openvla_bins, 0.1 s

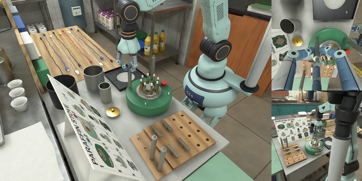R -29 -102 802, 0 77 64, 100 -4 5, 12, tips 0 -14 146, 13 8 146, -12 7 146. Base. Camera 627, 0 -77 -64

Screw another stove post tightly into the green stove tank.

128 129 129 128 128 128 0 128 128 128 128 128 128 128 128 128 128 128 128
